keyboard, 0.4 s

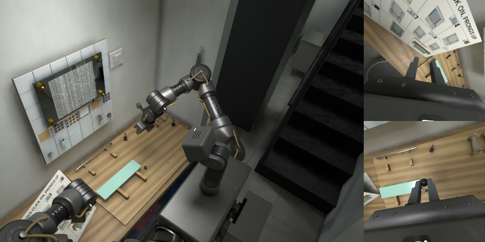R -99 1051 966, -32 92 23, 59 0 81, 17. L -296 1047 509, -29 91 31, -14 -36 92, 30. Base. Camera 1315, 8 70 71, 99 -12 0

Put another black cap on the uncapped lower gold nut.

R> a44 r67 w1 i10 j13 x8
